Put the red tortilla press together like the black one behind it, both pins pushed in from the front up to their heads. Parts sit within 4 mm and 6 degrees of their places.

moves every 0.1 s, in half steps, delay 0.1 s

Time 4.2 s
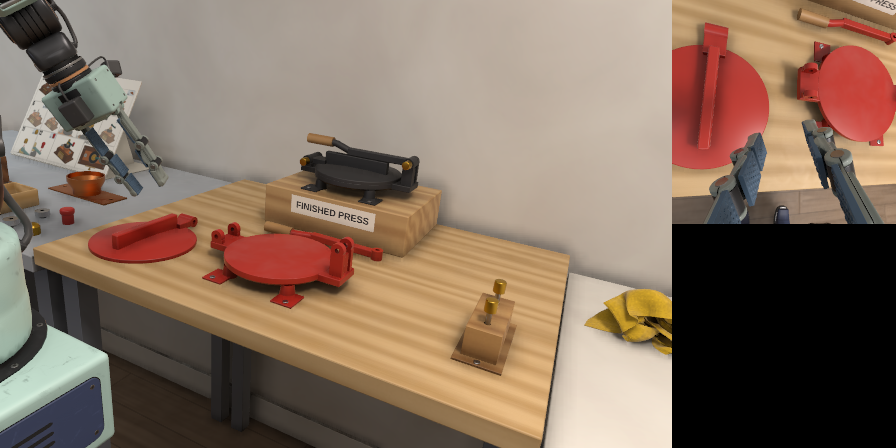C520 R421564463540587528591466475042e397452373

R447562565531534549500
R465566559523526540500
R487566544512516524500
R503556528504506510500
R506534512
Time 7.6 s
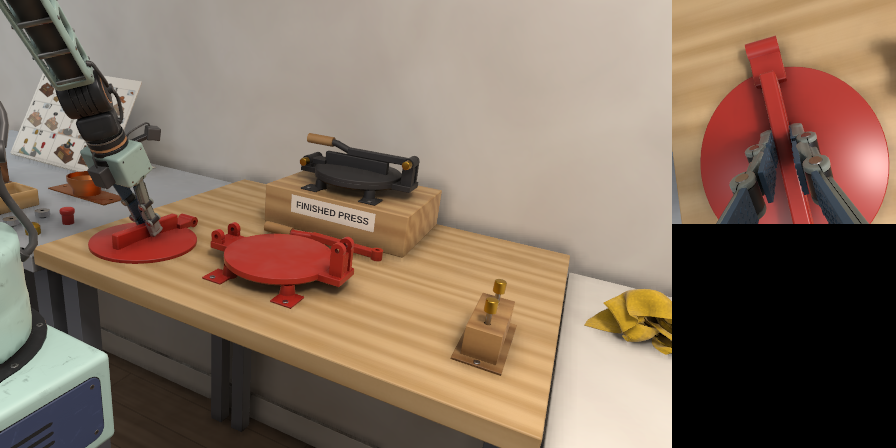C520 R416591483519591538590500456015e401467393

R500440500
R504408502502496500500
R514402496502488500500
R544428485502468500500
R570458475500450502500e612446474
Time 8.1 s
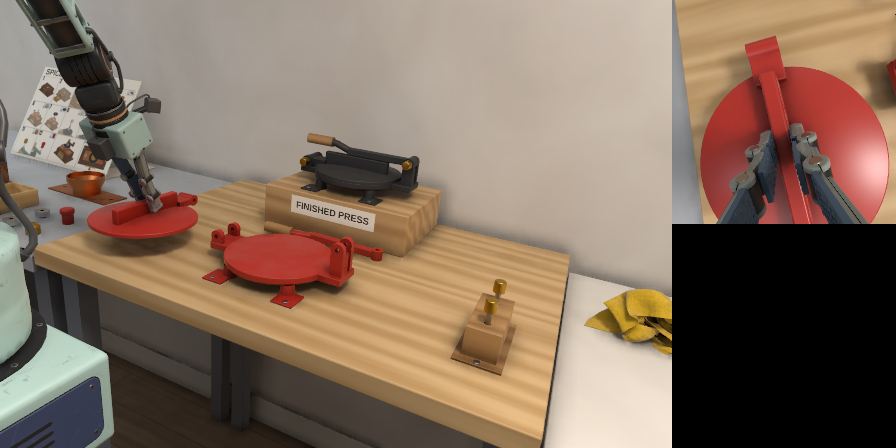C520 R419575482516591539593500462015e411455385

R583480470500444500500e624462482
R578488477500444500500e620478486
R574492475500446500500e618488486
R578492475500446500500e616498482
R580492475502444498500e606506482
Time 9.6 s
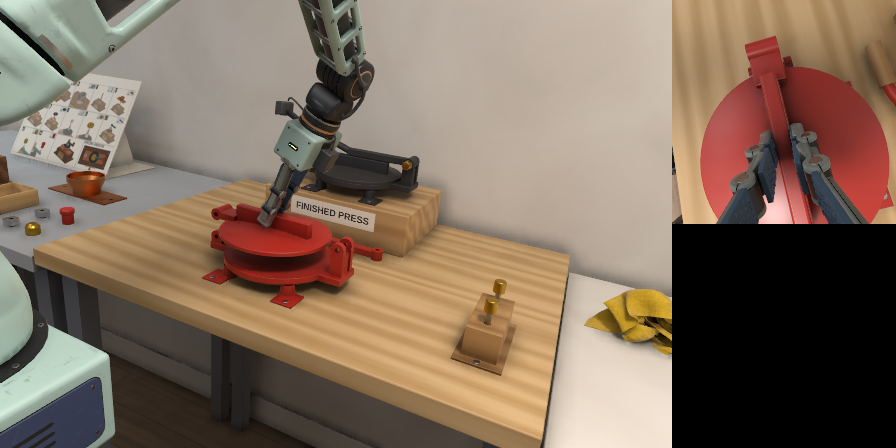C520 R481575461463591519545500589015e484465376

hold
hold
hold
R504496498500498500500
R508496498
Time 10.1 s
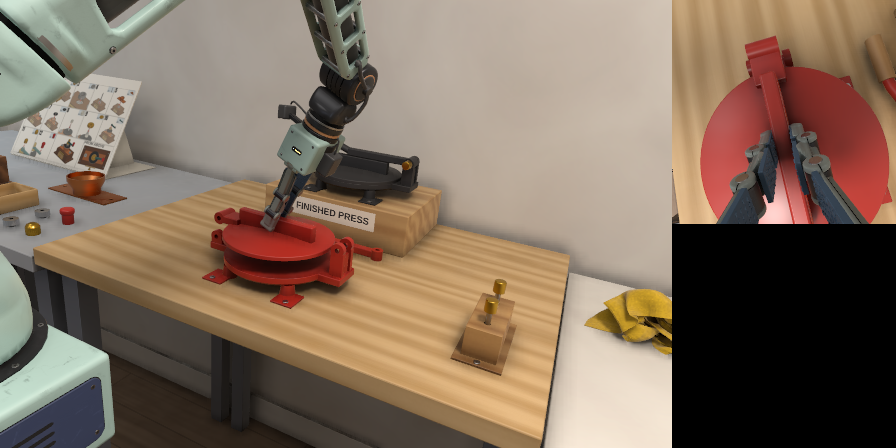C520 R481575461463591519545500590015e484466377

R508500500498498500500
R504504500
R500506500
R500506498502500500500
R502506498
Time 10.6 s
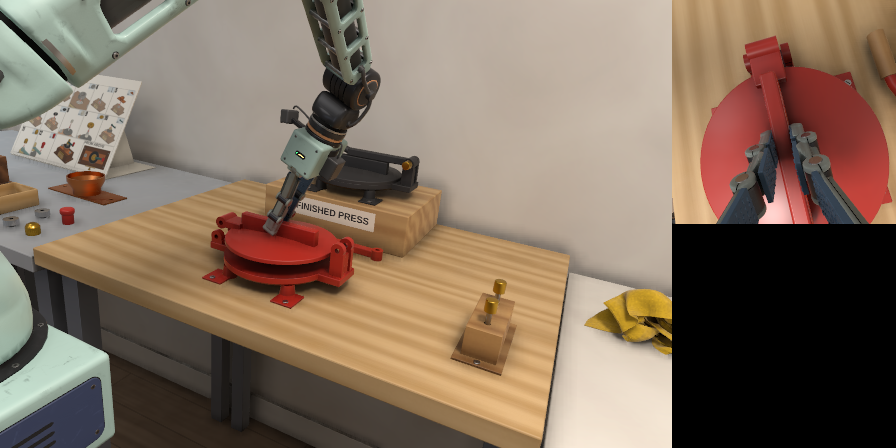C520 R482578461463591518544500590015e485467378

R502502500
hold
R500498500
R500494498500500498500
hold
hold
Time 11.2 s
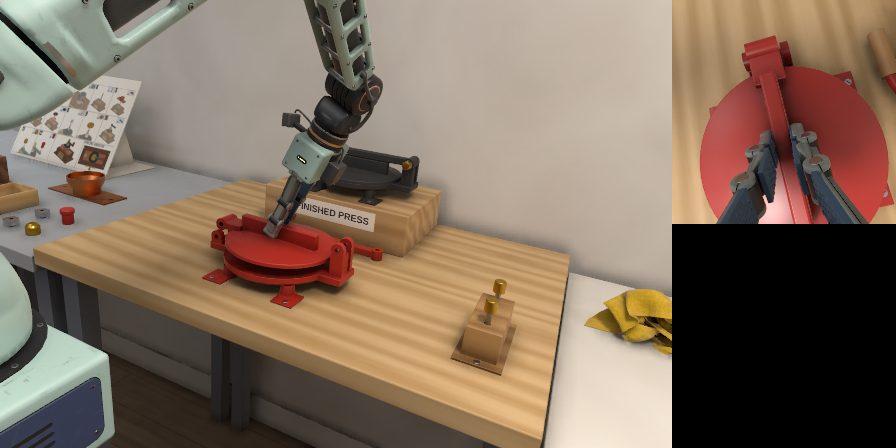C520 R482578461462591518544500590015e486468378

hold
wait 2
R498494500
R498492500500502496500
R498492502
R500500500
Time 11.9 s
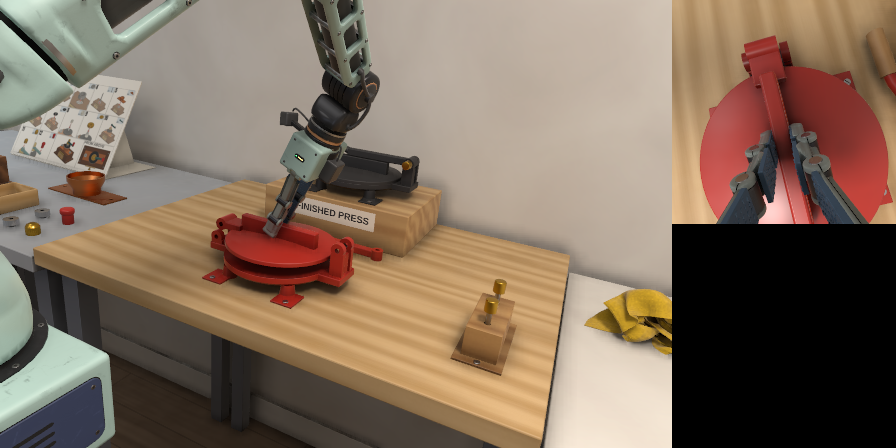C520 R482578461464591519544499590015e485467378

R502502500
hold
R500494498500500500500
hold
hold
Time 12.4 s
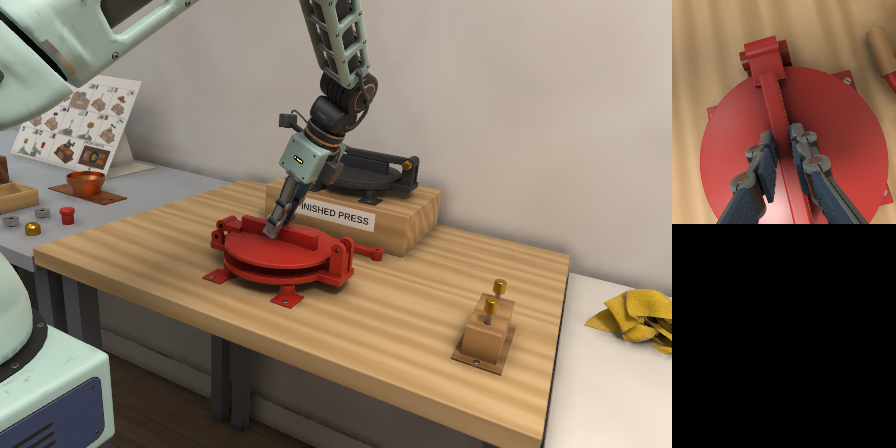C520 R482579461464591518544500590015e485467378

R500502500
R500510500
R502514498
R502510498
R500506498
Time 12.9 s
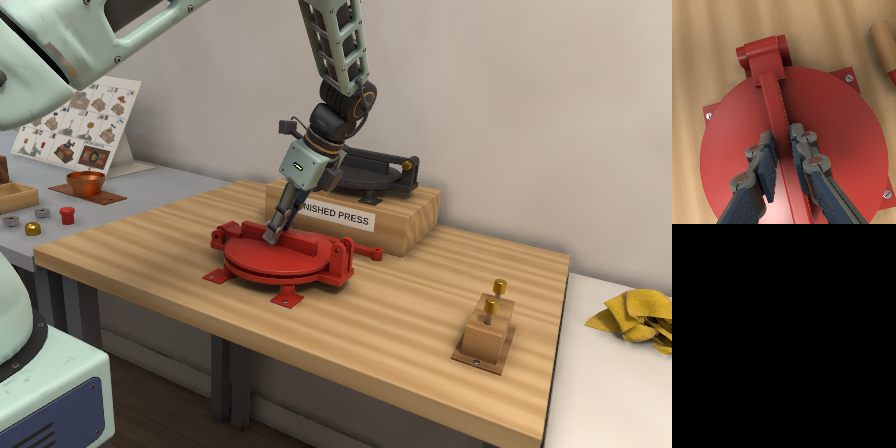C520 R482582461464591518544500590015e486469379

R498510500502500500521
hold
hold
R500504498
R500504496498500500500
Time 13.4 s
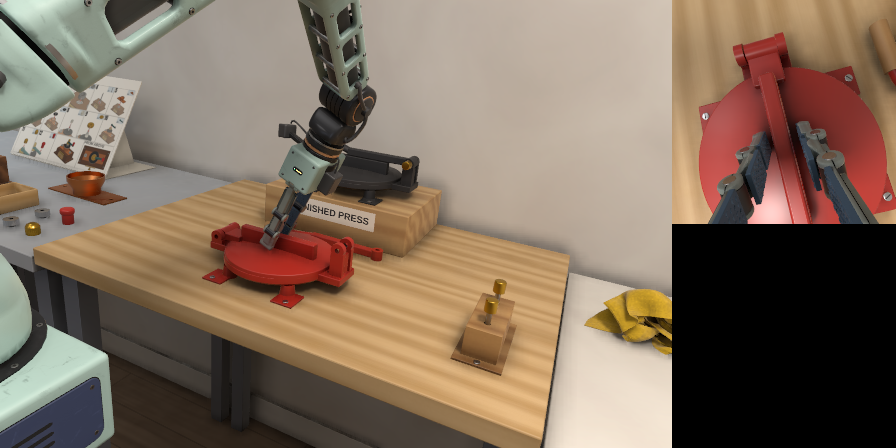C520 R482583461464591519544499590036e486470379

hold
R502500498
R512476492
R524450486500500498500
R536432477500502490500
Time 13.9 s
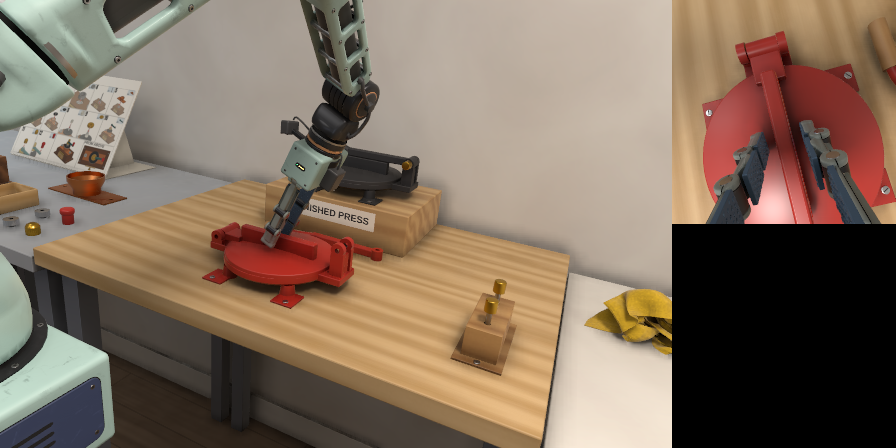C520 R485578460465592519544499590037e485467377

R547436465500504476500
R561452449497508454500
R575468437495510436500
R583476430493510426500
R585482428489510426500
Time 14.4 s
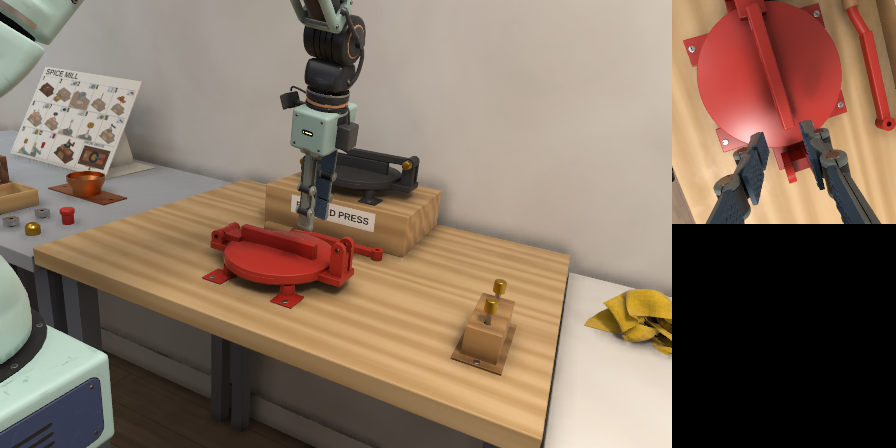C520 R503566445510598517546480586037e465448368

R587488430481510426500
R585492432473510430500
R587500436465508435500
R593506436455510439500
R595512438447512445500
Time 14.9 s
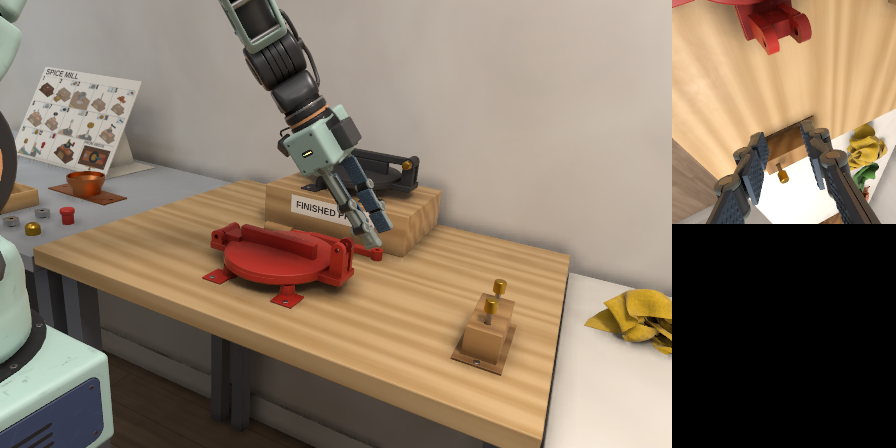C520 R527564426566575491539477589037e446450382

R595518438443514451500
R589524444451514463500
R581532451463510473500
R565534461480506484500
R551534471
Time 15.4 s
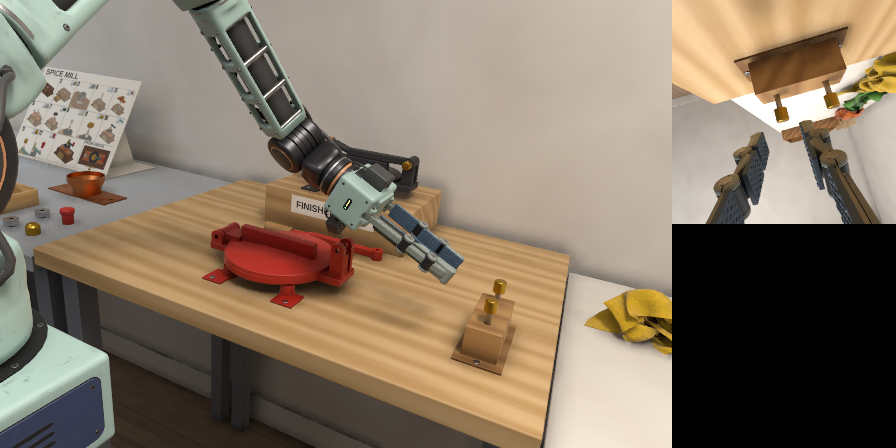C520 R549571413581542460545499589037e449475404

R528520485498500498500
R508506496
hold
hold
hold
hold
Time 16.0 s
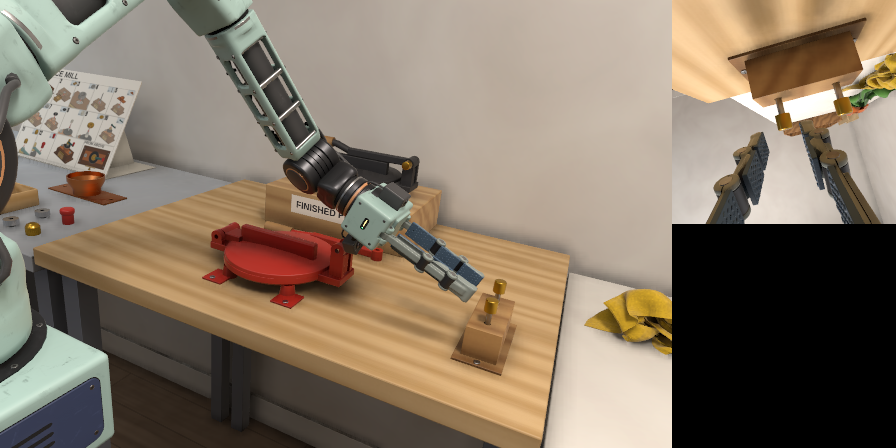C520 R553574411582541459545500590037e451478405

R500500502
hold
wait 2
R516508494
R532516485
R538520481
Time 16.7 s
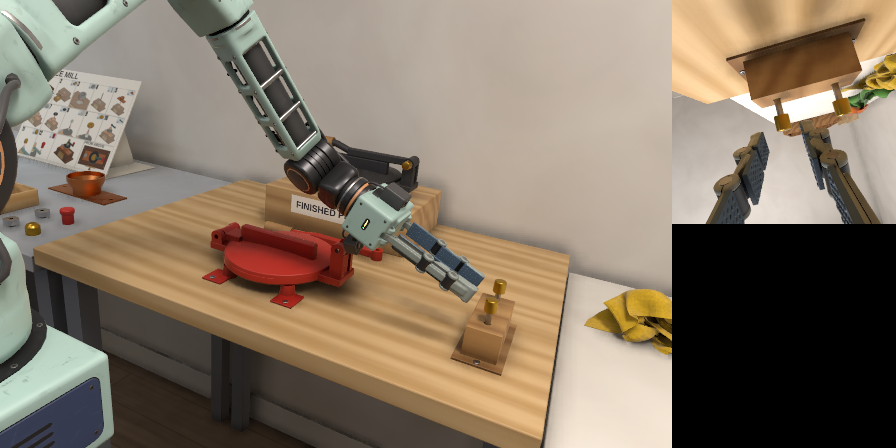C520 R555575410582541459545500589037e453479405

R534518483500498500500
R522510490
R510504496502498500463
hold
R500500500500500500500
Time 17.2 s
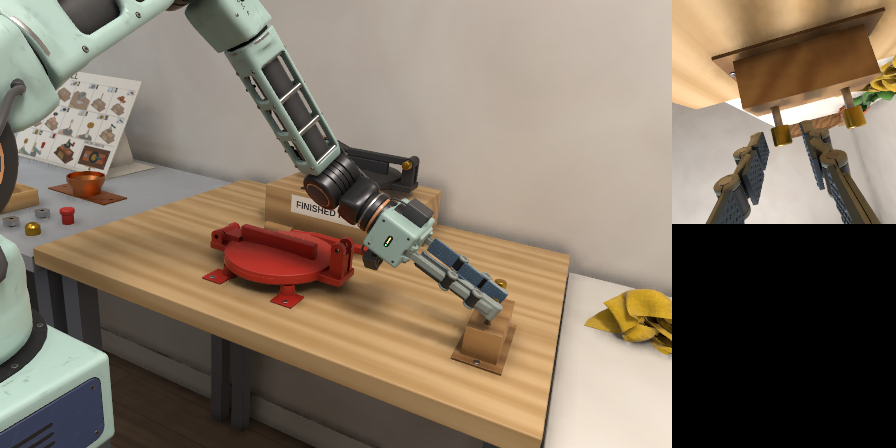C520 R562578407582541460544499590034e456482406

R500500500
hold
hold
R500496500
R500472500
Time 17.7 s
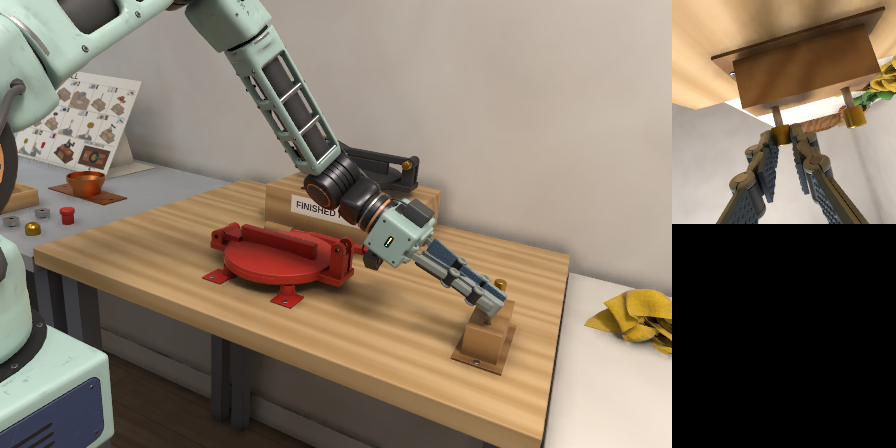C520 R562578407582541460544499590016e456482406

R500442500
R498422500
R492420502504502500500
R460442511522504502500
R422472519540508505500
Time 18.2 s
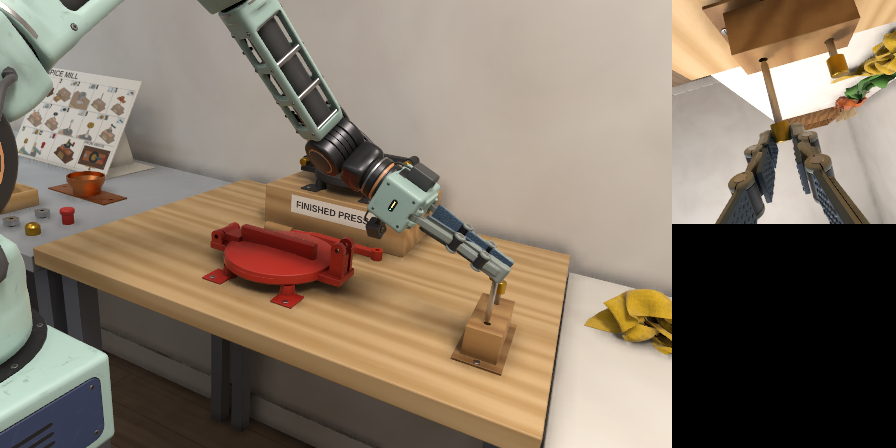C520 R560561407581543461544496590017e452466397

R396490528554512507500
R389498530560514511500
R385504530560518515500
R383506530558522517500
R387508530556524519500
